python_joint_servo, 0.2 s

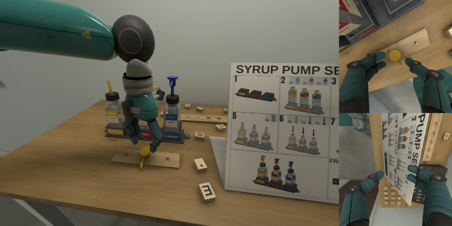R joints 86 84 -54 103 103 -102 38, 442 -335 317, 1 1 -100, 100 7 1, 52, tips 0 -35 145, 12 34 147, -12 34 146. L joints 78 46 -74 106 -106 84 -43, 424 107 69, 2 3 -100, -50 -87 -3, 42, tips 0 30 145, 12 -30 147, -12 -29 147. Torso joints 470. Base. Head 7 29. Camera 198 11 288, 87 11 -48, 12 -99 0
right.servo_j([1.503, 1.465, -0.937, 1.803, 1.794, -1.773, 0.667])
right.gripper.move(0.052)
right.move_thumb(0.000, -0.035, 0.145)
right.move_index(0.012, 0.034, 0.147)
right.move_middle(-0.012, 0.034, 0.146)
left.servo_j([1.358, 0.803, -1.293, 1.847, -1.846, 1.472, -0.759])
left.gripper.move(0.042)
left.move_thumb(0.000, 0.030, 0.145)
left.move_index(0.012, -0.030, 0.147)
left.move_middle(-0.012, -0.029, 0.147)
torso.move(0.470)
base.move(0.000, 0.000, 0.000)
head.move(0.121, 0.498)

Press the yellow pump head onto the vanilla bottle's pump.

right.gripper.move(0.053)
left.servo_j([1.353, 0.799, -1.295, 1.840, -1.847, 1.468, -0.759])
left.gripper.move(0.043)
